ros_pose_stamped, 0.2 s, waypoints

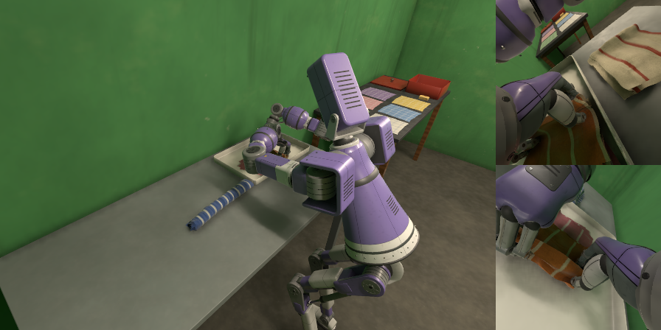R 602 -228 865, 1 2 -100, 3 100 2, 14, tips 15 33 125, 21 62 126, 4 61 125, -13 61 122. L 471 -218 862, 0 1 -100, 3 100 1, 18, tips 15 -32 124, 21 -65 124, 4 -64 125, -12 -64 122. Base. Camera -218 939 1702, 52 -65 -56, -76 -65 5
right_pose: {position: {x: 0.6021, y: -0.2278, z: 0.8654}, orientation: {x: 0.017, y: 1.000, z: 0.009, w: 0.002}}
right_gripper: {position: 0.0136}
right_thumb: {thumb_x: 0.0149, thumb_y: 0.0329, thumb_z: 0.1247}
right_index: {index_x: 0.0212, index_y: 0.0621, index_z: 0.1256}
right_middle: {middle_x: 0.0040, middle_y: 0.0609, middle_z: 0.1254}
right_ring: {ring_x: -0.0127, ring_y: 0.0610, ring_z: 0.1217}
left_pose: {position: {x: 0.4715, y: -0.2180, z: 0.8623}, orientation: {x: 0.016, y: 1.000, z: 0.007, w: 0.001}}
left_gripper: {position: 0.0180}
left_thumb: {thumb_x: 0.0154, thumb_y: -0.0318, thumb_z: 0.1236}
left_index: {index_x: 0.0209, index_y: -0.0651, index_z: 0.1242}
left_middle: {middle_x: 0.0045, middle_y: -0.0645, middle_z: 0.1247}
left_ring: {ring_x: -0.0123, ring_y: -0.0636, ring_z: 0.1215}
base: {forward: 0.0000, left: 0.0000, turn_left: 0.000}

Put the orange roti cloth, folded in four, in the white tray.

right_pose: {position: {x: 0.6020, y: -0.2305, z: 0.8653}, orientation: {x: 0.017, y: 1.000, z: 0.009, w: 0.002}}
right_gripper: {position: 0.0191}
right_thumb: {thumb_x: 0.0149, thumb_y: 0.0296, thumb_z: 0.1242}
right_index: {index_x: 0.0210, index_y: 0.0650, index_z: 0.1253}
right_middle: {middle_x: 0.0040, middle_y: 0.0651, middle_z: 0.1254}
right_ring: {ring_x: -0.0127, ring_y: 0.0656, ring_z: 0.1217}
left_pose: {position: {x: 0.4713, y: -0.2210, z: 0.8624}, orientation: {x: 0.016, y: 1.000, z: 0.007, w: 0.000}}
left_gripper: {position: 0.0284}
left_thumb: {thumb_x: 0.0165, thumb_y: -0.0215, thumb_z: 0.1237}
left_index: {index_x: 0.0208, index_y: -0.0688, index_z: 0.1254}
left_middle: {middle_x: 0.0040, middle_y: -0.0691, middle_z: 0.1252}
left_ring: {ring_x: -0.0123, ring_y: -0.0694, ring_z: 0.1215}
base: {forward: -0.0001, left: 0.0000, turn_left: 0.000}
